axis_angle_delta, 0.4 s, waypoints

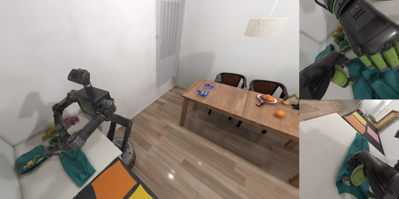R 313 -101 800, 0 0 -100, 22 98 0, 42, tips 15 18 124, 21 76 125, 4 76 125, -13 77 122, -28 78 110. L 431 -128 799, 0 0 -100, 20 98 0, 43, tips 14 -18 125, 21 -76 126, 4 -76 126, -13 -76 121, -27 -79 109. Base. Camera 512 875 1774, -71 -40 -58, -47 88 -4

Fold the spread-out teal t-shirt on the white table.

right position: 0.0 0.0 -1.6; gripper: 4.2; thumb: 0.0 0.1 0.0; index: 0.0 -0.1 0.0; middle: 0.0 0.0 0.0; ring: 0.0 0.0 0.0; little: 0.0 0.0 0.0
left position: 0.5 -0.1 -1.6; gripper: 4.3; thumb: 0.0 0.0 0.0; index: 0.0 0.1 0.0; middle: 0.0 0.0 0.0; ring: 0.0 0.0 0.0; little: 0.0 0.1 0.0
base: 0.0 0.0 0.0
